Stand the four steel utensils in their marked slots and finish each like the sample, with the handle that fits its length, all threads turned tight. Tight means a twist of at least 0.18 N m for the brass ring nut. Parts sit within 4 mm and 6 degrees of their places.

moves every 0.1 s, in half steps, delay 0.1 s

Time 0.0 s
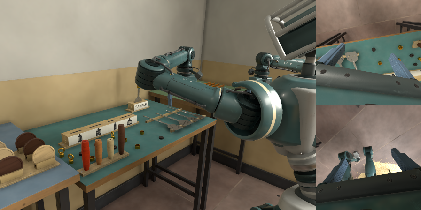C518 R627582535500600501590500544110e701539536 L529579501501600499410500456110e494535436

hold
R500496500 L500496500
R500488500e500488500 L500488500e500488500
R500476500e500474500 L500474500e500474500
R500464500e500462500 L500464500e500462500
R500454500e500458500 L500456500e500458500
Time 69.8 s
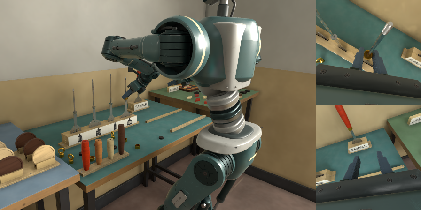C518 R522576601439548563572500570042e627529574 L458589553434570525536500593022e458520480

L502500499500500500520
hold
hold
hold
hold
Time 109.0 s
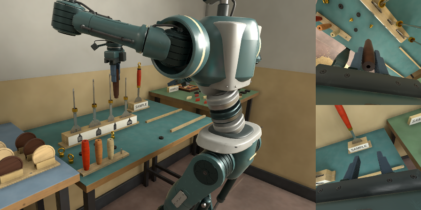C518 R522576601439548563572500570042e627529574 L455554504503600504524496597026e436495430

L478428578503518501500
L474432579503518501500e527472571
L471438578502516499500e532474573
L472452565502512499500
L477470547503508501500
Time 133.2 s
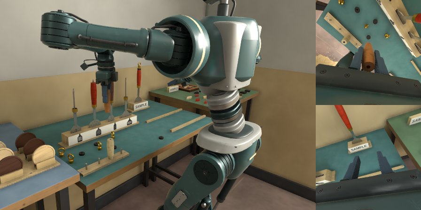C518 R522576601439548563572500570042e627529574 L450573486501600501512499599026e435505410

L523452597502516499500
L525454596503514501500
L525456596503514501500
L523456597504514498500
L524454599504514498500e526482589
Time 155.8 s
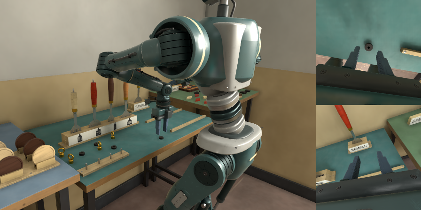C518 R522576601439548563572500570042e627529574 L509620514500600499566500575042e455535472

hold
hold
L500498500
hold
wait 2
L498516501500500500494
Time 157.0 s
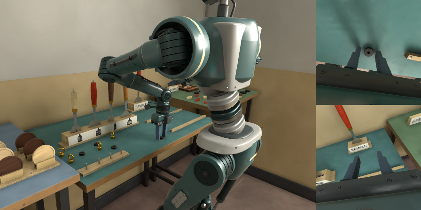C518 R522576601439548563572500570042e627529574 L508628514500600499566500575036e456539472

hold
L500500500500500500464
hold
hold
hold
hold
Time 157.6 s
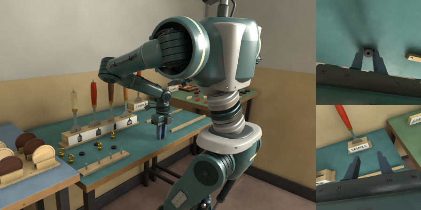C518 R522576601439548563572500570042e627529574 L508628514500600499566500575023e456539472

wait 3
L496476502
L494448505
L481426515501500497500
L468416525
L456412535501500497500e475440489
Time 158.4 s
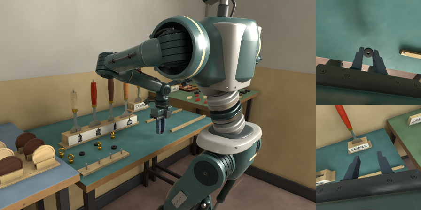C518 R522576601439548563572500570042e627529574 L507618516501600500566499575023e453533471

L452414539e480444489
L446418541502498499500e480450485
L443422543504498498500e485458487
L442424546503500497500e489458490
L443424545
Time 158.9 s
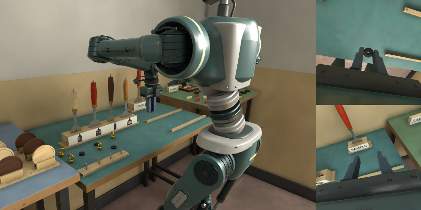C518 R522576601439548563572500570042e627529574 L493595526503600502565497576023e448519468

L443424545502500499500
L442422548504500498500
L442424546
L442426546504498498500
L442428548
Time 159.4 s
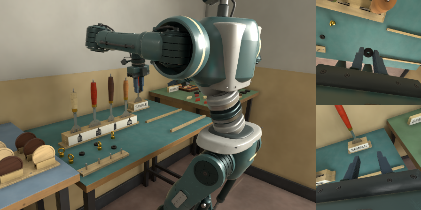C518 R522576601439548563572500570042e627529574 L477574538505600504565493575023e447510467

L444432547502500499500
L453446538502500499500e518476521
L466464528502500499500e515480513
L482482514
hold
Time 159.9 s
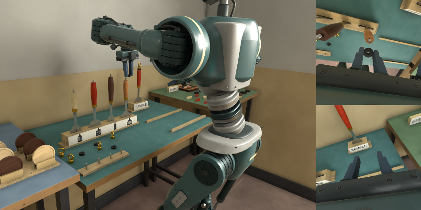C518 R522576601439548563572500570042e627529574 L463558549507600506565491576023e451504471

hold
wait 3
L500502500
hold
L500502500
hold
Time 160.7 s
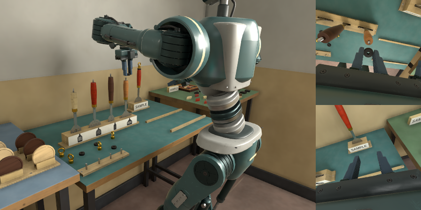C518 R522576601439548563572500570042e627529574 L463558550507600506565491576023e451504472

hold
L498500501
L497502503
L495504504
L494504505
L494504507
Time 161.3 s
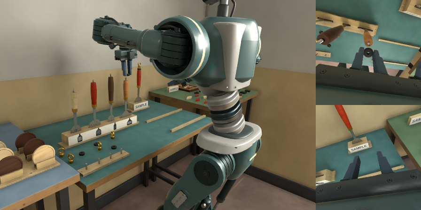C518 R522576601439548563572500570042e627529574 L462558550507600506565491576023e452504472

L494504507
L492504508
L494504505
L495506504
L495508504
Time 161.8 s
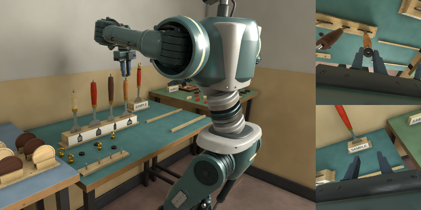C518 R522576601439548563572500570042e627529574 L460559552507600506565491576023e453505474

L496510502
L500510500
L500510500
L499510498
L498510496
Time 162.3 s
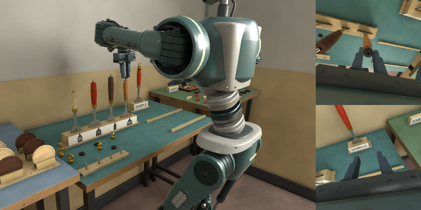C518 R522576601439548563572500570042e627529574 L460562552507600506565491576023e453507474

L498510496
L499510498
L501510502495500504500
L502508504490500511500
L503504503490500513500
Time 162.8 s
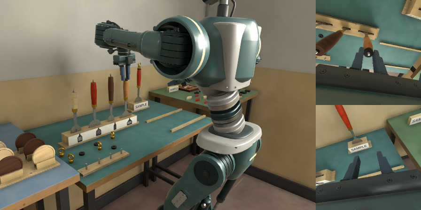C518 R522576601439548563572500570042e627529574 L459565552505600504565494576023e453508474

L501500502494500507500
L500500500
hold
hold
L500500500500500500513
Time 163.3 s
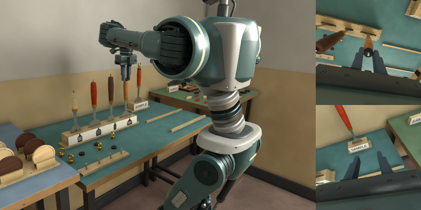C518 R522576601439548563572500570042e627529574 L460565552500600500565500576023e456507478

hold
hold
hold
L509500491
L526502475
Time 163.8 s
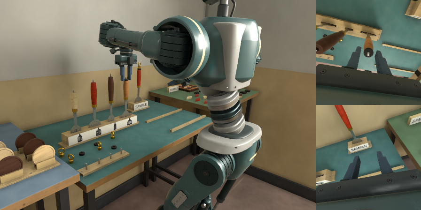C518 R522576601439548563572500570042e627529574 L460565552500600500565500576036e456507478

L538506452e469488464
L540518428
L532532409
L515542401
L502550401499500498500
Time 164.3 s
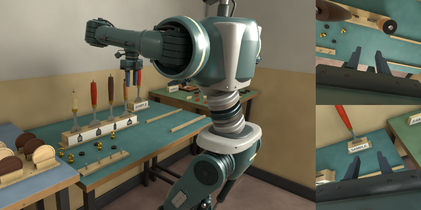C518 R522576601439548563572500570042e627529574 L469570535500600500565500576036e447506466

L494556402e461514421
L486558405
L480560410
L475566415
L471570419
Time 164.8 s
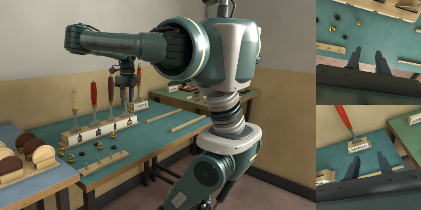C518 R522576601439548563572500570042e627529574 L466586509500600500565499576036e437511444

L471574425
L471578430
L471582434
L472588442e500528456
L477584458
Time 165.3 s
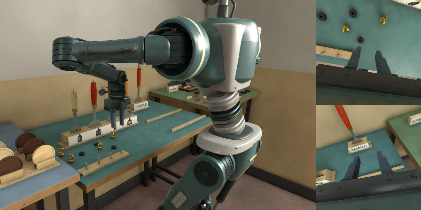C518 R522576601439548563572500570042e627529574 L459607489501600500565500576036e434521426

L487568475
L495546489
L499520498
hold
hold
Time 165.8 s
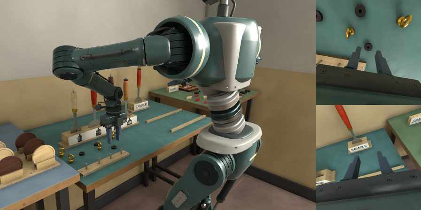C518 R522576601439548563572500570042e627529574 L456620484500600500565500576036e435527423

hold
hold
hold
L498498501
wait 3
L500516500
L500532500499500498500
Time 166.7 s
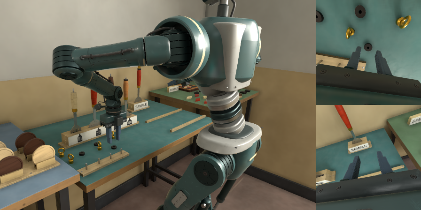C518 R522576601439548563572500570042e627529574 L456620485500600500565500576036e435527423

L502538499
L502534499
L500520500
hold
hold
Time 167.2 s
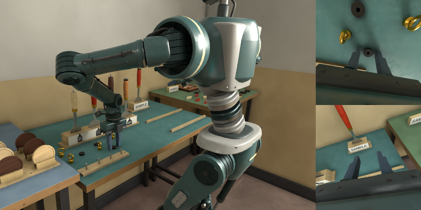C518 R522576601439548563572500570042e627529574 L456628484501600500565500576036e436531425

hold
L500500500500500500464
hold
hold
hold
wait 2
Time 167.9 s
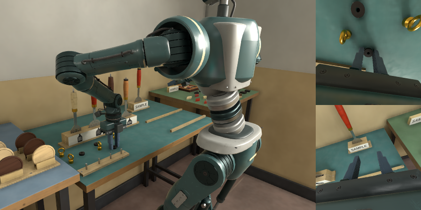C518 R522576601439548563572500570042e627529574 L456628484501600500565500576023e436531425

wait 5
L499500498
hold
hold
hold
L501476502
L501448506
L502420514502500499500
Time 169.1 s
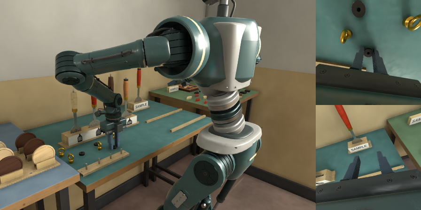C518 R522576601439548563572500570042e627529574 L456626484501600500565499576023e436530425

L504406524
L504400533501500497500e494450505
L503402542503500497500e496452515
L501404548e497458519
L500406550501500497500e499460527
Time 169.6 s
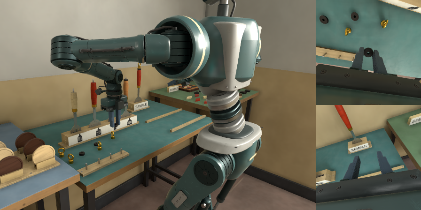C518 R522576601439548563572500570042e627529574 L457601492502600502565497576023e434519424

L496408554501500497500e502458534
L493412558502500499500e504460533
L490414561504500498500e506464539
L488414562
L483416565504500498500
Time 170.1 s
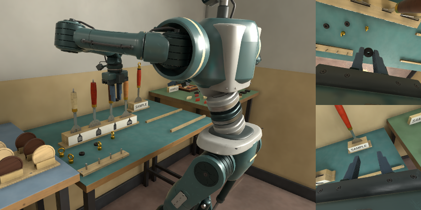C518 R522577601439549563572500570042e627530574 L455576507504600504565494576023e435508433

L479422566
L474424570502500499500
L474430570502500499500
L478448558502500499500e521476548
L483464540502500499500
